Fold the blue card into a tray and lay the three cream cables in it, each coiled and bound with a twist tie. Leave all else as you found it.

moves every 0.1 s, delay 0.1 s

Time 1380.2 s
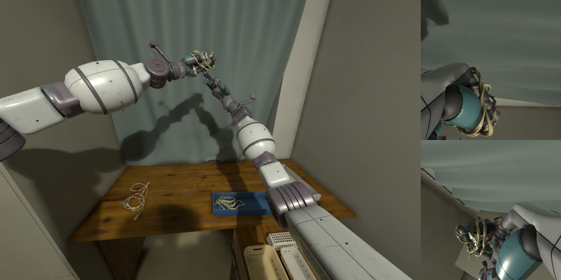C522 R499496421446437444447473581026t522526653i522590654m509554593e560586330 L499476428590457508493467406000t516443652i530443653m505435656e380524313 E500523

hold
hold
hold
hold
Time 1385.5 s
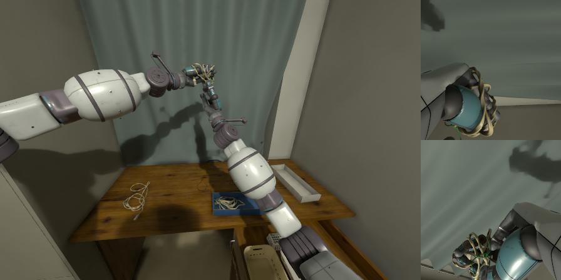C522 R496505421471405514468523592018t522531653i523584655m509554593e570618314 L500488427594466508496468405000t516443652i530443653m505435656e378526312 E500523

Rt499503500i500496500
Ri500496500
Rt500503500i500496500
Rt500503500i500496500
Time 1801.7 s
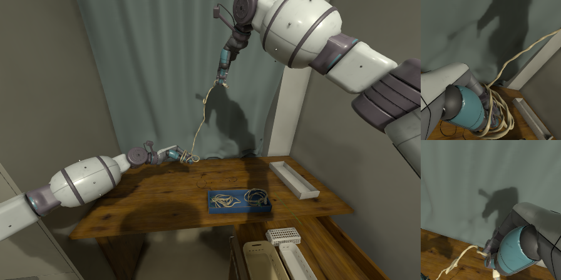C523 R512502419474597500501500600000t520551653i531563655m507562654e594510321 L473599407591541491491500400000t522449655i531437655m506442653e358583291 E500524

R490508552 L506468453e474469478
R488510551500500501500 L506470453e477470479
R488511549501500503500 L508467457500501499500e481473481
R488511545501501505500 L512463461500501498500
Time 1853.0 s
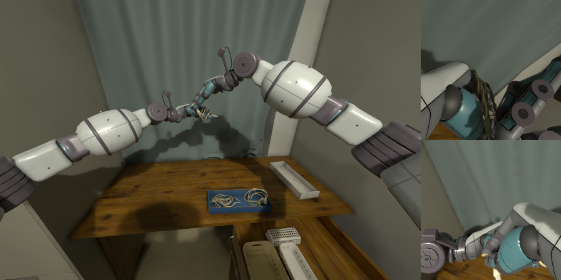C524 R485527404434573483474499597000t519553653i530566656m507563654e607540322 L499544422597526495494503400015t521458652i530423654m506422655e373557312 E500524

hold
Rt505521490i498482492m499495496 Lm496478502
Rt503500498i499500498m499510501 Lt499541501i501479501
Rt503483500i500512499m499517500
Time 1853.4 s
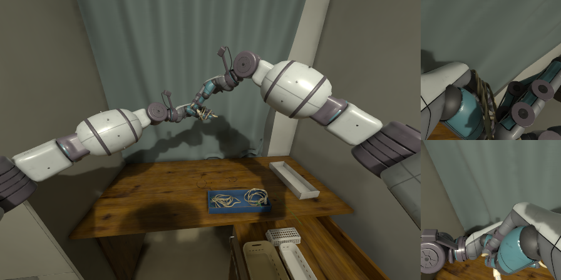C523 R485527404434573483474499597000t519553653i530566656m507563654e608540322 L499544422597525495494503400016t520459652i530423654m506422654e374557312 E500524

Rt502477502i502514498 Li502478502m496477503
Rt500477501i502514497m500515500 Li502478502
Rt500490500i501512498m500509500 Li502478502m497477503
Rt500499500i501508499m500507500 Lt499539500
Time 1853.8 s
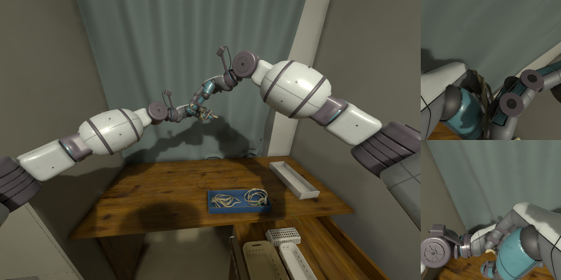C523 R483527403434573482473499596027t522534653i530581654m506581654e607540322 L499545423596526492492501400018t520460653i529422654m505421654e375558313 E500524

Ri500500501m500501501
Ri499496502m500499501 Lt499539500i503478502
Ri499495501m500497501 Lt499539500
Li503478502
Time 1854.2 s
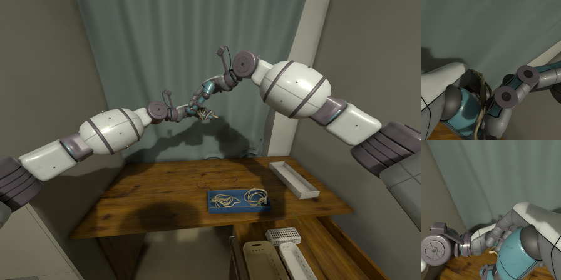C523 R484527403434573482473500596034t522532653i530587654m506586655e607540322 L499545422596526491491500400017t520459653i529422654m505421654e375558313 E500524

Lt499539500m498477502
Rm499498499 Lm498477503
hold
hold
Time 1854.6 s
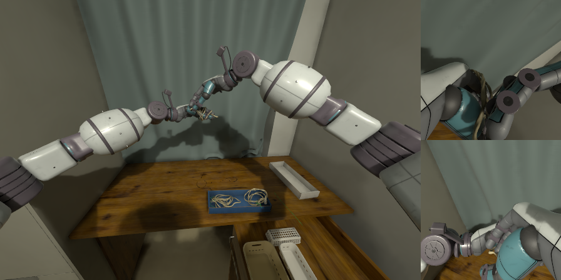C523 R484527403434573482473500596031t522533653i530584655m506584655e607540322 L499545422596526491491500400016t521457652i530421654m506421654e375558313 E500524

Lt499531503i501485502m499485502
Lt500509502i500499500m500498500
Rm501500500 Lt501498500i500506499m500503499
Lt501496499i500507498m500505499
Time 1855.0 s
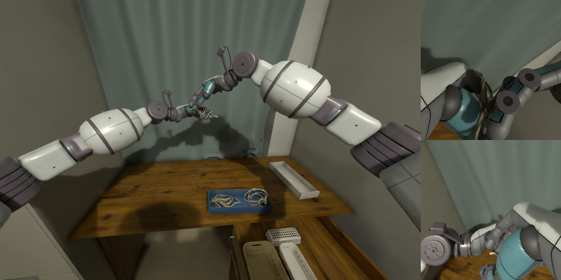C523 R484527403434573482473500596030t522533653i530584654m505583654e607540322 L499545422596526491491500400016t521457652i530421655m506421655e375558313 E500524

Lt501499500i500505499
Lt500503501i500502500
Lt500505501i500500501
hold
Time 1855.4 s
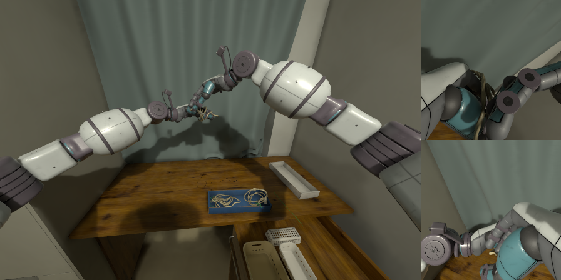C523 R484527403434573482473500596030t522533653i530584654m506583654e607540322 L499545422596526491491500400005t522453651i529427653m506427653e375558313 E500524

Lt500504501
Lt500504501
Li501499500m499498501
Lt500504501
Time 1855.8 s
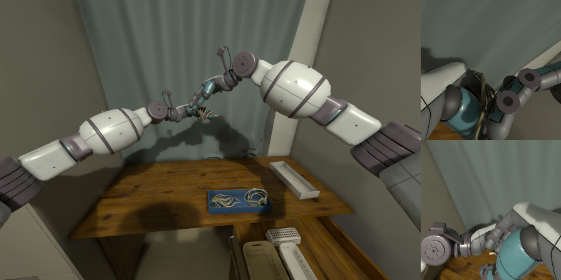C523 R484527403434573482473500596030t522533653i530584654m506583654e607540322 L499545422596526491491500400006t522454652i529427654m506428653e375558313 E500524

hold
hold
hold
R506493501 Lt499504501
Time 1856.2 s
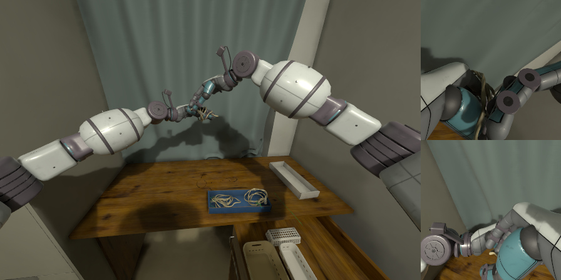C523 R484527403434573482473500596030t522533653i530584654m506583654e607540322 L499545422596526491491500400007t522455652i530427654m506428653e375558313 E500524

R511487503
R514484504
R514485504 Lt500504501
R514484504
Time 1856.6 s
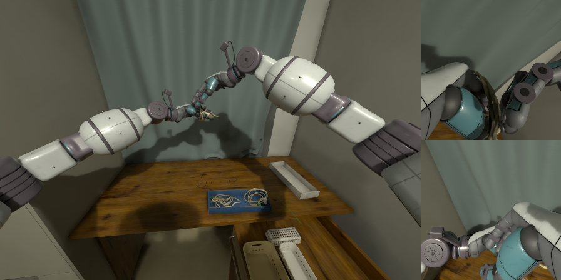C523 R487523404434573481473500596030t522533653i530584654m506583654e608539322 L499544422596526491491500400007t521455652i530427654m506428653e375558313 E500524

R514484504
R514485504
R513486504
R508491502
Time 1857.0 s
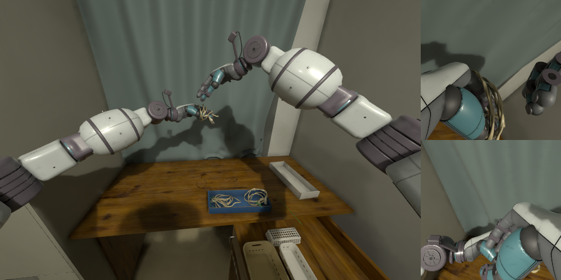C523 R493516405434573481473500596030t522533653i530584654m506583654e608536321 L499545422596526491491500400007t522455652i530427654m506428653e375558313 E500524

hold
hold
L499500500
hold
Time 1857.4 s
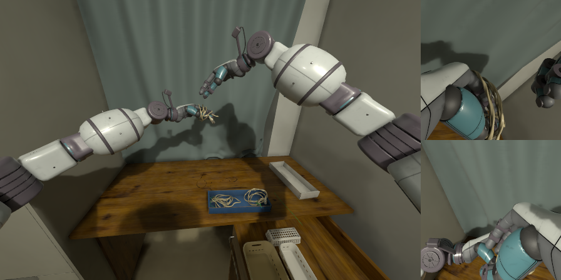C523 R495514406434573481473500596030t522533653i530584654m506583654e609535321 L499545422596526491491500400007t522455652i530427654m506428653e375558313 E500524

hold
hold
R519505499e515503492
R538510497e527508485
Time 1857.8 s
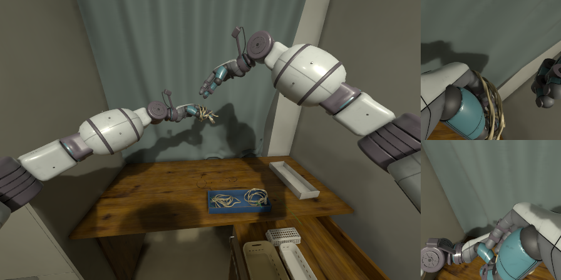C523 R495514406434573481473500596030t522533653i530584654m506583654e609535321 L499545422596526491491500400007t522455652i530427654m506428653e375558313 E500524

R550513497e532513482
R548512496e528514483
R542518500498499502500e524517485 L501502500500500498500
R533519503497499504500 L499501501500499496500
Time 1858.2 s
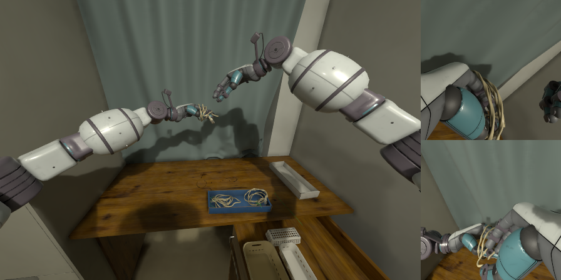C523 R512519405434573482473499596030t522533653i530584654m506583654e620540315 L499545422596526491491500400007t522455652i530427654m506428653e375558313 E500524

R525524509495499506500 L498502501500499494500
R519527512494499508500 L498501500500499492500
R513531517492498510500 L499502500499499489500
R508534521491498512500 L500503500499498487500
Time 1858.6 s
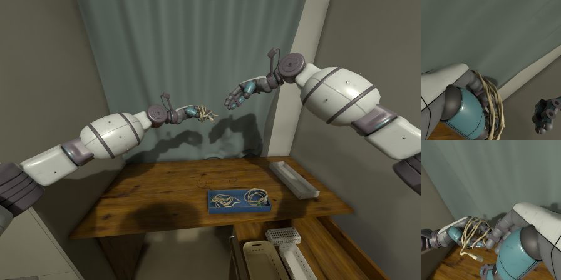C523 R524528407428566477472503596030t522533653i530584654m506583654e626549311 L499545422598518492492501400007t522455652i530427654m506428653e375563312 E500524

R502538524489498513500 L501503500499498485500
R499539525489499514500e485530508 L500504500499497485500
R497540524489499515500e482530509 L499504500499497484500
R498539524489498515500e479531509 L500502499500498484500
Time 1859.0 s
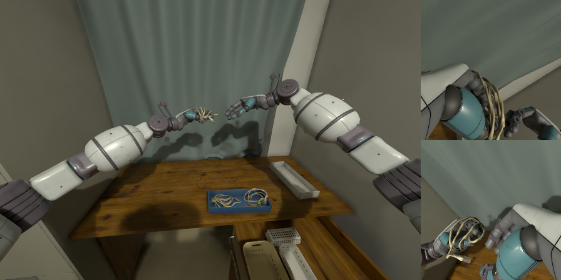C523 R525542416419547466468511594030t522533653i530584654m506583654e621561314 L499545422600499496496501400007t522455652i530427654m506428653e376575311 E500524

R498540524489498515500e475531511 L501504499500498484500
R498538523490499513500e474528510 L501504500499498486500
R498522514494500509500e483516506 L500501500499498490500
R499507504 Lm500498501
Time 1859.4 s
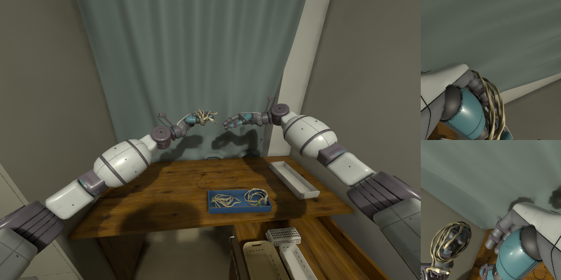C524 R524557425412524459462518591030t522533653i530584654m506583654e611573318 L499545422598478499499500400007t522455652i530427654m506428653e382591308 E500524

R500500498500500500500
hold
hold
hold
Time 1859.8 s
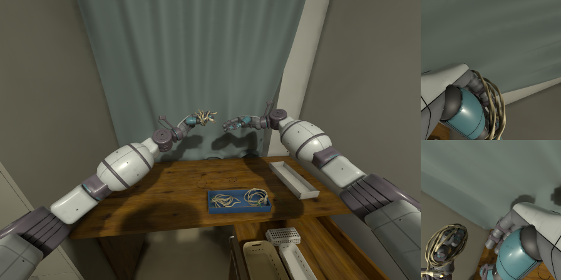C523 R524559427412520458461518590030t522533653i530584654m506583654e609575319 L499545422597474500500500400007t522455652i530427654m506428654e383595309 E500524

hold
R500500501
R500499501 L500499500
L500500500
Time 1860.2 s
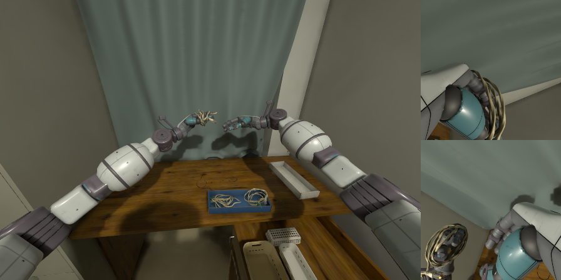C524 R524560427412520458461519590030t522533653i530584654m506583654e609575318 L499545422597474500500500400007t522455652i530427654m506428654e383595308 E500524

hold
hold
hold
hold
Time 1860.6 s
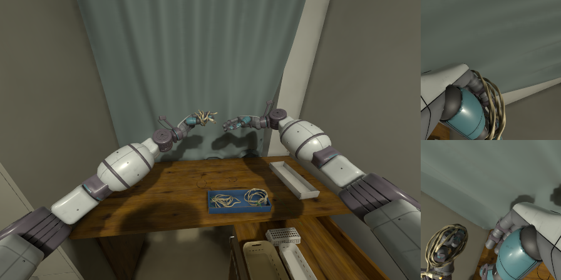C523 R524560427412520458461519590030t522533653i530584654m506583654e609575319 L499546423597474500500500400007t522455652i530427654m506428654e383595308 E500524

R512504492498505495500
R524508484496510490500
R532509480495513487500
R532509479495513487500
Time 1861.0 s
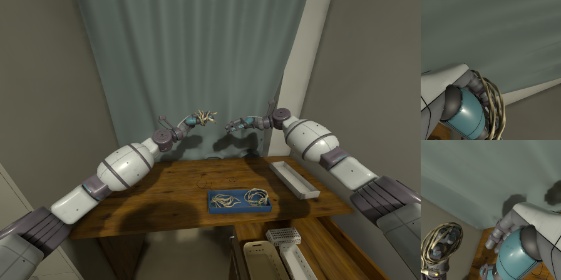C524 R529562424410525463469524592030t522533653i530584654m506583654e618574314 L499546423597474500500500400007t522455652i530427654m506428654e384595308 E500524

R530509480495513487500
R528510481495512487500e537480472
R527510482495512487500
R528509482495512487500 L500500500
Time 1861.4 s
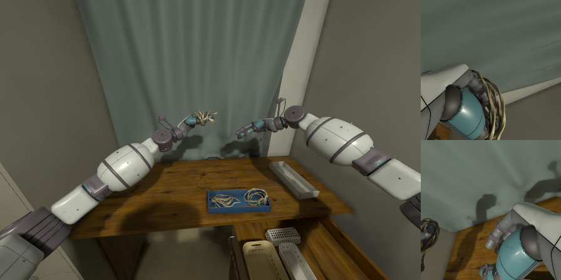C523 R541566417411540478492534594030t522533653i530584654m506583654e634568301 L499545423597474500500500400007t522455652i530427654m506428654e383595308 E500524

R528509481494512486500
R529508481494512486500
R528510481495512487500
R527512481495512487500
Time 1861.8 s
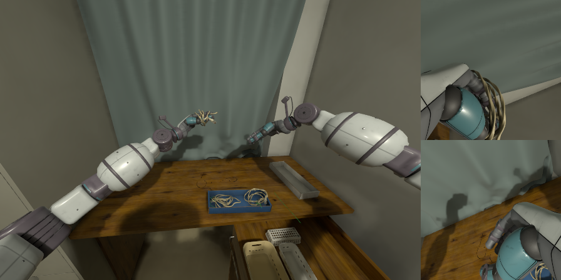C523 R553571409417555490516541590030t522533653i530584654m506583654e645560291 L499545422597474500500500400007t522455652i530427654m506428654e383595308 E500524

R526513482495512486500
R527515483494512486500e511486485
R527518482494512487500
R527520482494511487500
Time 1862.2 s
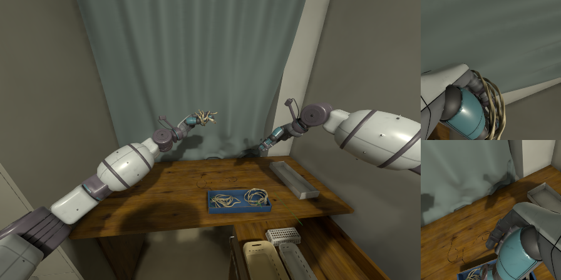C523 R565577402428569500540542581030t522533653i530584654m506583654e652555283 L499545422597474500500500400007t522455652i530427654m506428654e383595308 E500524

R527524482494511486500
R526525483494512486500
R526527483495512486500
R525530482494512487500
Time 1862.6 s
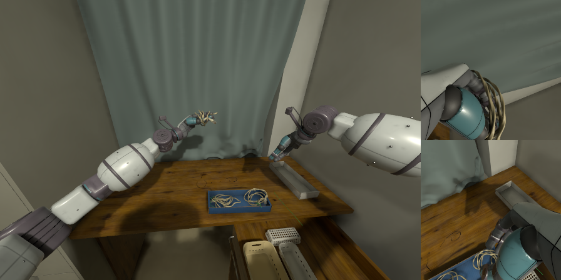C523 R577587395442581506561539569030t522533653i530584654m506583654e655553278 L499546423597474500500500400007t522455652i530427654m506428654e383595308 E500524

R526532482494512487500e503500495
R526533483494512487500e502500497
R526533484494512486500e501502499
R525534483494512486500
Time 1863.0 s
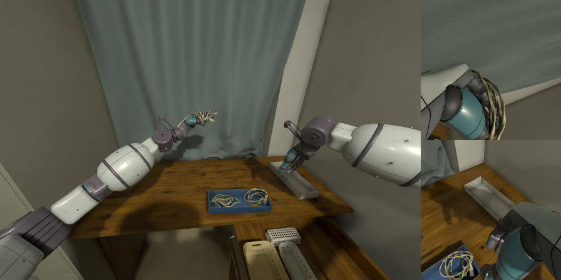C523 R589600387459591508579530554030t522533653i530584654m506583654e657553274 L499545422597474500500500400007t522455652i530427654m506428654e383595308 E500524

R526534483494512486500
R526534483494512487500
R526535484494512487500
R525535484494513486500
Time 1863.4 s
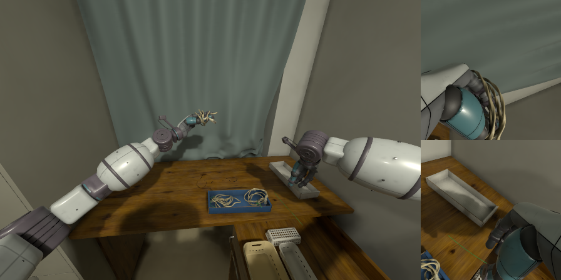C523 R600612381476597507590519538030t522533653i530584654m506583654e657556274 L499545422597474500500500400007t522455652i530427654m506428654e383595308 E500524

R525535484493513486500e494507509
R523532485494511488500e494505509
R515521491496507492500e496504506
R506510496
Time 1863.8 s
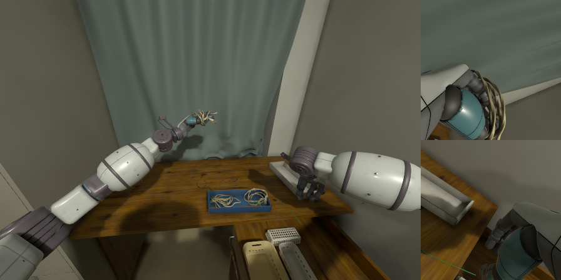C523 R611626374495600502598504520030t522533653i530584654m506583654e655559276 L499545422597474500500500400007t522455652i530427654m506428654e383595308 E500524

hold
hold
hold
hold
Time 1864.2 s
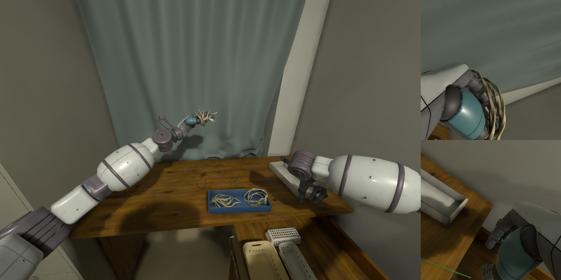C523 R614630372500600500599500516030t522533653i530584654m506583654e655560277 L499545422597474500500500400007t522455652i530427654m506428654e383595308 E500524

R499500499
hold
hold
hold
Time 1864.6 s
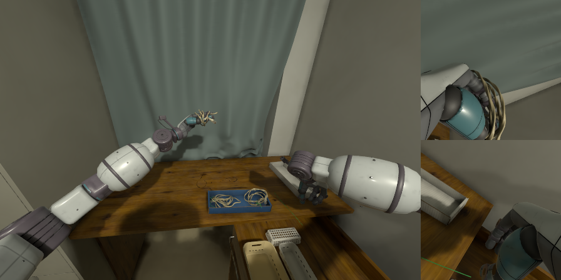C523 R614630372500600500599500516030t522533653i530584654m506583654e655560277 L499545422597474500500500400007t522455652i530427654m506428654e383595308 E500524

hold
Rt500495501i500506502m500496497
Rt499481503i497522503m501481483
Rt499465501i494532501m501474463
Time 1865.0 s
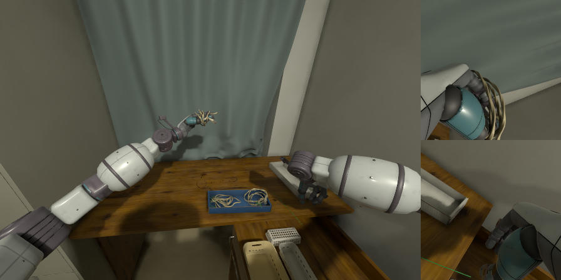C523 R614630372500600500599500516033t521531654i530587656m506580652e655560277 L499545422597474500500500400007t522455652i530427654m506428654e383595308 E500524

Rt500461498i493538497m502476452
Rt501471496i495526495m501489461
hold
Rm501499492
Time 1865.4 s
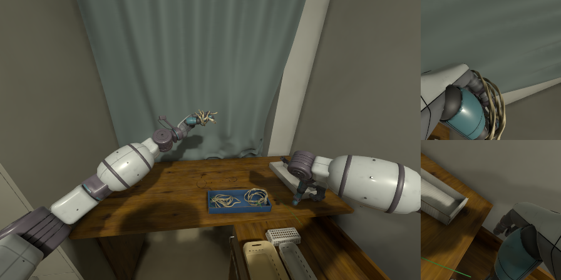C523 R614630372500600500599500516080t521490653i522627653m508553601e655560277 L499545422597474500500500400007t522455652i530427654m506428654e383595308 E500524

Rm500501494
hold
Rt500499500m500501497
Rt500502501i499490502
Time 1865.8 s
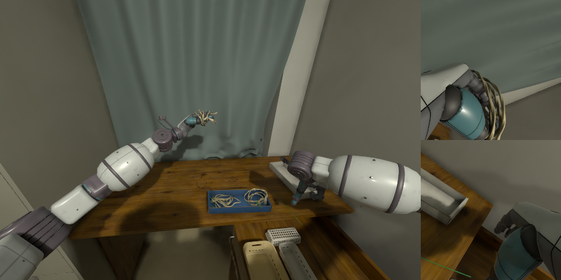C523 R614630372500600500599500516085t522487652i522629653m508554593e655560277 L499545422597474500500500400007t522455652i530427654m506428654e383595308 E500524

Rt500504501i499488502
Rt500505501
Rt500505500i500494500
Rt499506500i500495500
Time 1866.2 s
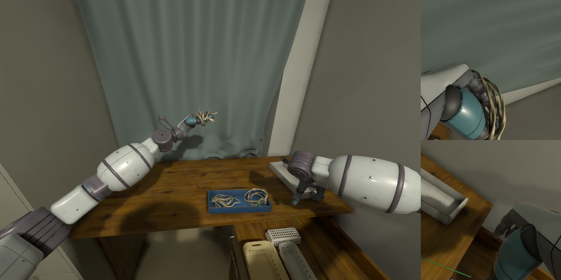C523 R614630372500600500599500516075t522491653i521618655m508554593e655560277 L499545422597474500500500400007t522455652i530427654m506428654e383595308 E500524

Rt499506500i500495500
Rt500506500i500495500
Rt500506500i500495500
Rt500506500i500495500
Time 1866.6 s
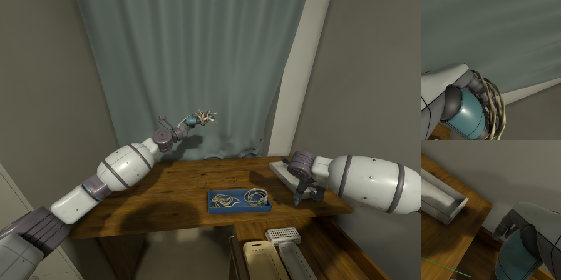C523 R614630372500600500599500516065t521498653i521612655m508554593e655560277 L499545422597474500500500400007t522455652i530427654m506428654e383595308 E500524

Rt500506500i500495500
Rt500506500i500495499
Rt500506500i500495497
Rt500506500i500494493
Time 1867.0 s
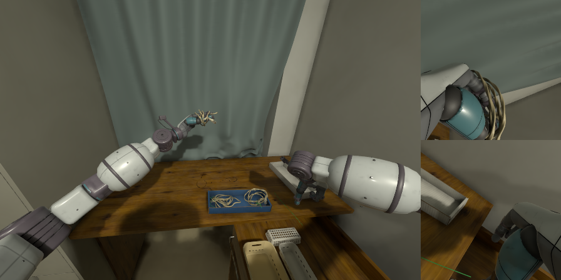C523 R614630372500600500599500516053t521506653i521605654m508554593e655560277 L499545422597474500500500400007t522455652i530427654m506428654e383595308 E500524

Rt500505500i501495492
Rt500505498i501496492
Rt500505495i501496492
Rt501505492i502496492
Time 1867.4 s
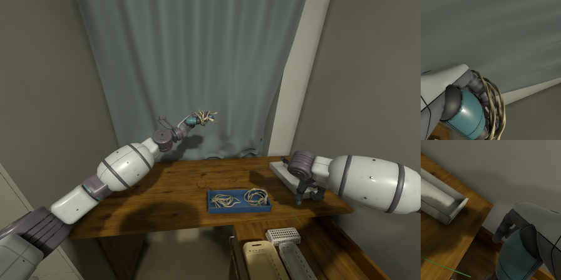C523 R614630372500600500599500516043t521513652i522598644m508554593e655560277 L499545422597474500500500400007t522455652i530427654m506428654e383595308 E500524

Rt501504493i502496492
Rt501504492i501496495
Rt501505491i501495497
Rt501504491i500496499
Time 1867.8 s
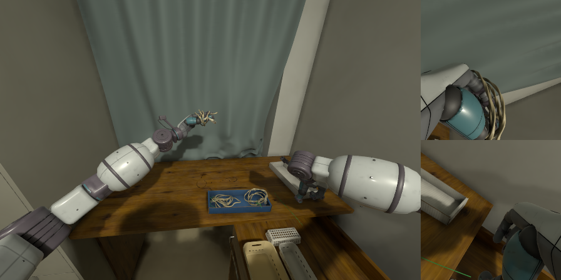C523 R614630372500600500599500516034t523519643i524592636m508554593e655560277 L499545422597474500500500400007t522455652i530427654m506428654e383595308 E500524

Rt501504492i500495500
Rt501504495i501495500
Rt501504498i501495500
Rt501504499i501495500
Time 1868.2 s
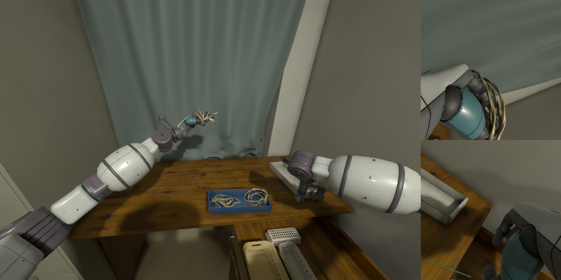C523 R614630372500600500599500516025t524524633i525586635m508554593e655560277 L499545422597474500500500400007t522455652i530427654m506428654e383595308 E500524

Rt500503500i500495500
Rt500504500i500495500
Rt500505500i501495500
Rt500505500i501495500
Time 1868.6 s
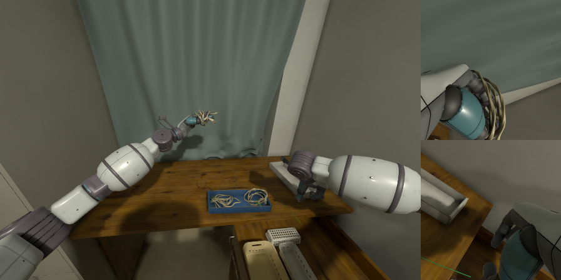C523 R614630372500600500599500516019t524528633i526581635m508554593e655560277 L499545422597474500500500400007t522455652i530427654m506428654e383595308 E500524

Rt500505500i501495500
Rt500504500i500495500
Rt500504500i500495500
Rt499504500i500495500
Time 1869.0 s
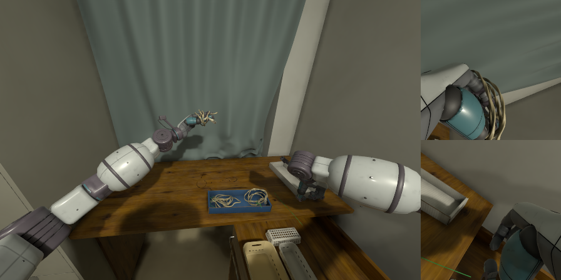C523 R614630372500600500599500516009t525535633i527574635m508554593e655560277 L499545422597474500500500400007t522455652i530427654m506428654e383595308 E500524

Rt500504500i501495500
Rt500504500i501495500
Rt500505500i500495500
Rt500505500i500496500
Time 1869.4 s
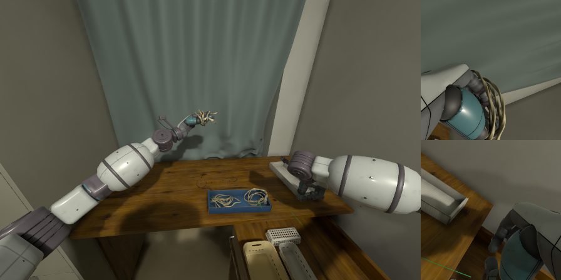C523 R614630372500600500599500516003t524539633i528569635m508554593e655560277 L499545422597474500500500400007t522455652i530427654m506428654e383595308 E500524

Rt500505500
Rt500505500
Rt500505500
Rt500505500
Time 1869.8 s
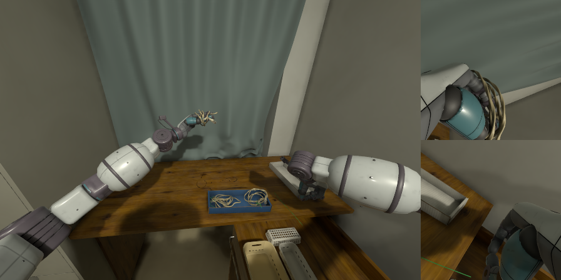C523 R614630372500600500599500516000t524544634i528565635m508554593e655560277 L499545422597474500500500400007t522455652i530427654m506428654e383595308 E500524

Rt500505500
Rt500501499i500499499
Rt501503498i501497498m500500497
Rt500502499i500497499m500499496
Rt500502499i500498499
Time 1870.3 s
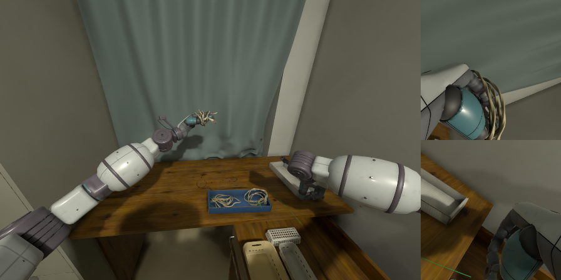C523 R614630372500600500599500516000t524548633i528565635m508554593e655560277 L499545422597474500500500400007t522455652i530427654m506428654e383595308 E500524

Rm500500496
hold
Rm500501497
hold
